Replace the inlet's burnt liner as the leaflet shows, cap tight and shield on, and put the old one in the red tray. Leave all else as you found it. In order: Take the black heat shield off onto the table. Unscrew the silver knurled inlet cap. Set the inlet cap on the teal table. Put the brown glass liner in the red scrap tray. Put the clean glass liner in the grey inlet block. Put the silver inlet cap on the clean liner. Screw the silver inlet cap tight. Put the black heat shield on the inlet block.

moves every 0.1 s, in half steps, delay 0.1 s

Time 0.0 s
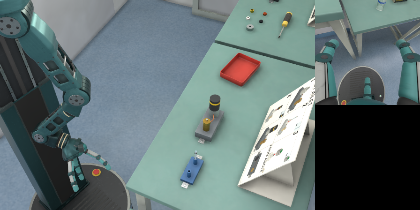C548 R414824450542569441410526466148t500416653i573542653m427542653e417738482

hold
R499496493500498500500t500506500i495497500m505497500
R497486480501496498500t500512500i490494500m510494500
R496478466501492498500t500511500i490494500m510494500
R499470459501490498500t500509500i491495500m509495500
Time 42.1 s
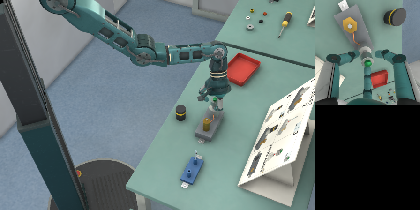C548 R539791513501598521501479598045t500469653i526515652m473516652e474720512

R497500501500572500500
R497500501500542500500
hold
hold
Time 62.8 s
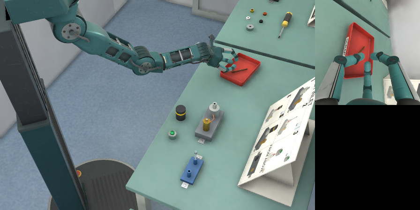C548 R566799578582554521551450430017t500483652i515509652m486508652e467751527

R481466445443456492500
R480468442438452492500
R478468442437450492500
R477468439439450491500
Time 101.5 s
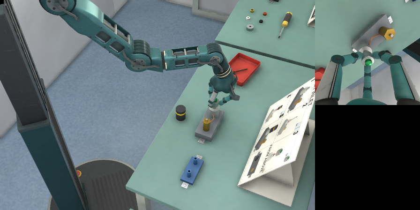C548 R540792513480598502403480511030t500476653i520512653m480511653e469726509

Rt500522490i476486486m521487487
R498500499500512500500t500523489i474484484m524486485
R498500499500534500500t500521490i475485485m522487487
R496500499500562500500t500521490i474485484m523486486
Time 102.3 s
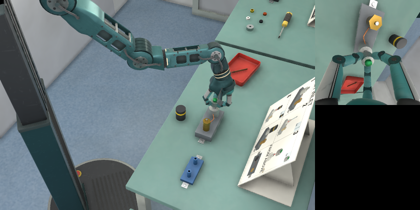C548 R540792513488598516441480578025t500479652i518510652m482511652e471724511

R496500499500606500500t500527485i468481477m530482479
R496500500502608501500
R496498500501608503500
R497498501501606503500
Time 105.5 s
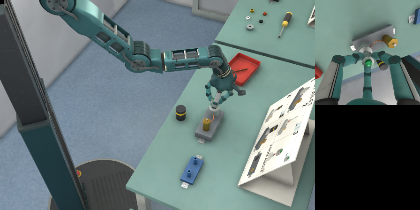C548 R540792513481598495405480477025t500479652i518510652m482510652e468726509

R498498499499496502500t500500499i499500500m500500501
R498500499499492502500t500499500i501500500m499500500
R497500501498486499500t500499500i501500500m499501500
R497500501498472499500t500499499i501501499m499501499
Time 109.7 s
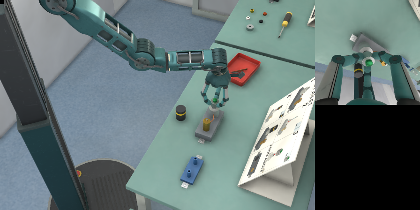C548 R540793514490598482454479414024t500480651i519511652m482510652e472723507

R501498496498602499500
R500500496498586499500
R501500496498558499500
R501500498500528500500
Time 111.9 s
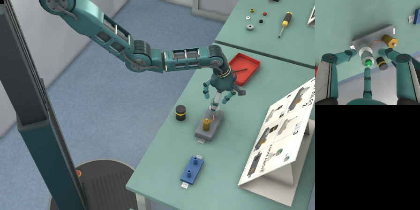C548 R540792513480598495405479477062t500461653i534520653m466520652e469726509

R496460500501496498500
R484458502503482493500
R466470504503460486500
R450486506504442480500
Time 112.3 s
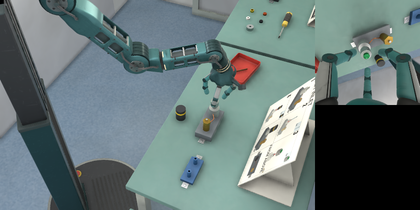C548 R538784514484599495407483468062t500461653i534520653m466520652e462730508

R444494505503432475500
R439498506499428476500
R439500506495426476500
R441504506491426475500
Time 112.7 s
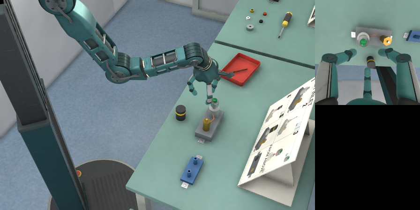C548 R526783515505600492432498427062t500461653i534520653m466520652e444739506

R441508506486428475500
R441518506481428477500
R441528506479430478500
R443538507477432478500
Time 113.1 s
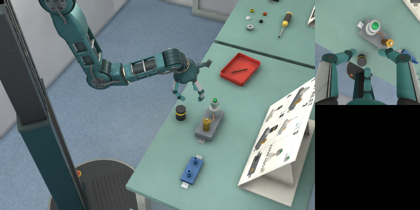C548 R515785516528595490478496403062t500461653i534520653m466520652e427743506

R446546506472436478500
R455542505475448481500
R468530504481464488500
R484516502490480494500
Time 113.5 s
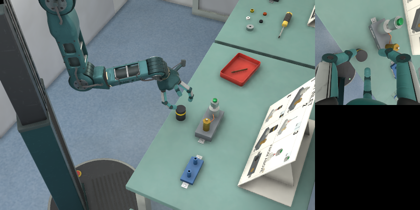C548 R505793517545588489515480403062t500461653i534520653m466520652e416744506

R494508500
hold
hold
hold
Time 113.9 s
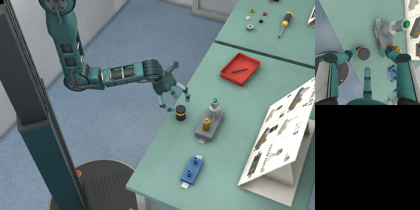C548 R503795518549587489523475406062t500461653i534520653m466520652e413744506

R503506499500500504500
R507518499502500512500
R512534498503500519500
R514546497505500524500
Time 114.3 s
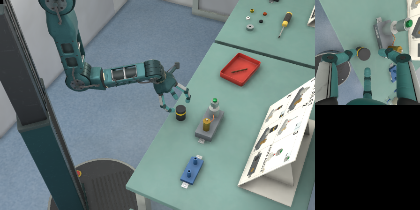C548 R504797518544589490524477406062t500461653i534520653m466520652e418744506

R512548496505500519500
R507542499502500512500
R500530500
R498518499
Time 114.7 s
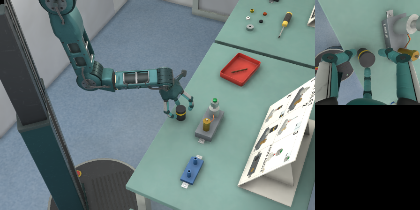C548 R506807517533594492526483405062t500461653i534520653m466520652e425743506

R498508499
hold
hold
Rt500505500i495497500m504498500
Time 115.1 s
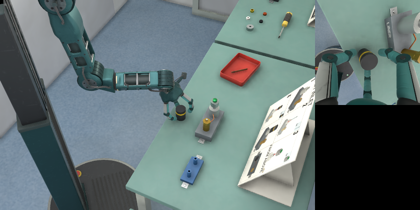C548 R505809517533594492526483405062t500461653i534520653m466520652e425743506

hold
R500500500t500505500i495497500m504498500
Rt500505500i495497500m504498500
Rt500505500i495497500m504498500
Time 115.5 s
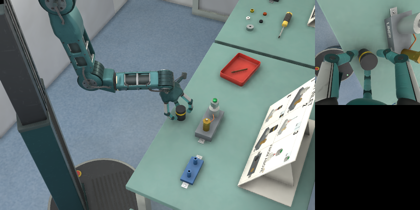C548 R505809517533594492526483405051t500466653i529517653m470517652e425743506

Rt500505500i495497500m504498500
Rt500505500i495497500m504498500
Rt500505500i495497500m504498500
Rt500500499i500500499m504498500
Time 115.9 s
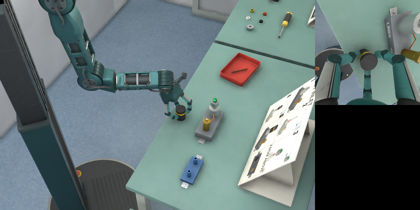C548 R505809517533594492526483405041t500472653i524514653m474515652e425743506

Rt500504499i495497498m503498499
Rt500509497i489493495m509495496
Rt500511496i486492494m511494495
R500494500
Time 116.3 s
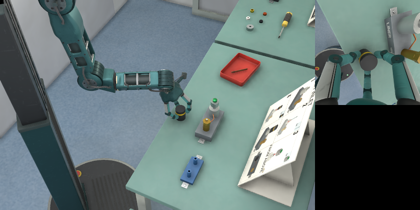C548 R505809517533594492526483405038t500473653i523513653m475514652e425743506

R500484500i488493495
R500464500m511494496
R502442501
R512424498t500510496m512493495
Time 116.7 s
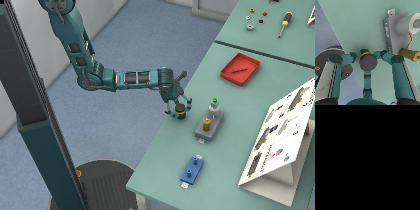C548 R505805517533594492526483405037t500473652i522513652m476514652e425743506

R527412498500502500500t500512496i486492494m513492494
R541410495t500513495i485491493m515491493
R552412495500502500500t500514495i484491493m516490493
R565428494500504500500
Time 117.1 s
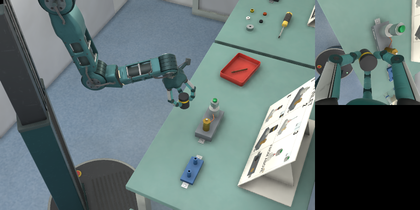C548 R510787517534594492526482405037t500473652i522513652m476514652e431743506

R578452493500506500500
R587474492
R590490491500504500500
R578498493500504500500
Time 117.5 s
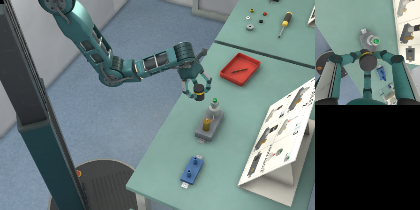C548 R526776515533594491523483404037t500473652i522513652m476514652e447738505

R553502496
R529504497501502498500
R514502497
R504500500
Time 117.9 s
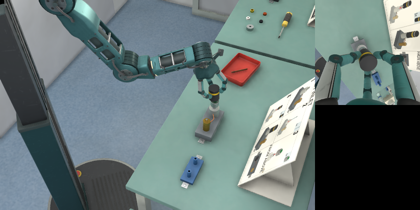C548 R539777514533594490520483404037t500473652i522513652m476514652e459733504

R502500501
hold
hold
hold
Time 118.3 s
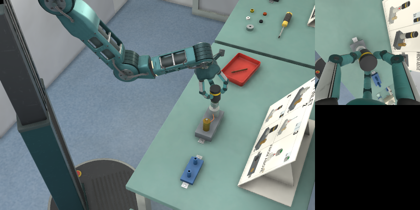C548 R539777514533594490520483404037t500473652i522513652m476514652e459732504

R500500500501500503500
R501504498
R501508498502500505500
R501514498501500507500m515490493
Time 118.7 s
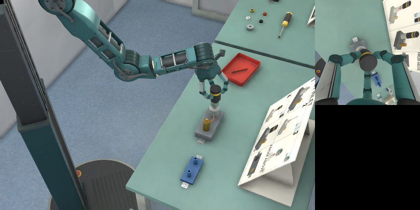C548 R539777514532594491521483404037t500473652i522513652m476514652e460732504

R503518499501500507500i485491494m515490493
R502520501m515490493
R500514500m515489493
R500508500i485491493m515489492
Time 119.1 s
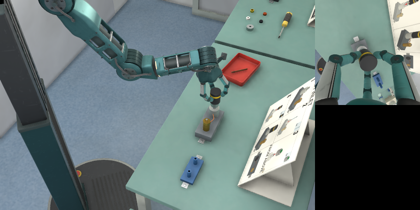C548 R540782513528596492521485403037t500473652i522513652m476514652e461731504

R500504500i485491493m515489492
Ri485491493m515489492
Ri485491493m515489493
Ri485491493m515489493
Ri485491493m515489493
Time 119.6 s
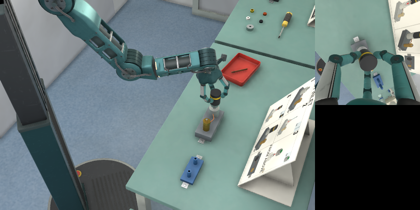C548 R540783513528596492521485403037t500473652i522513652m476514652e462731504

R498504499i485491493m515489493
R498512499i485491493m515489493
R498526499501500498500i485491493m515489493
R499534502i485491493m515489493
R499532502501500498500i485491493m515489493
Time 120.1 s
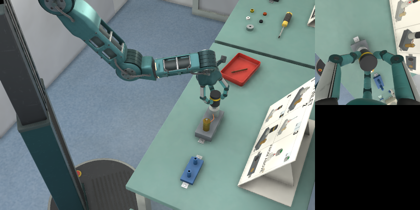C548 R539785513528596492521485403037t500473652i522513652m476514652e461731504

R500522500501500498500i485491493m515489493
R498514499i485491493m515489493
R498508499i485491493m515489493
Ri485491493m515489493
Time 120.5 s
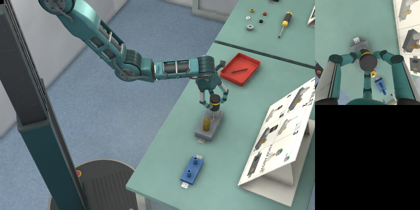C548 R539791513529595492521486403037t500473652i522513652m476514652e460732504

Ri485490493m515489493
Ri485490493m515489493
Rt500514494i485490493m515489493
Rt500511496i489493495m511491495
Rt500504499i496497499m504497499
Rt500499500i501500500m499500500
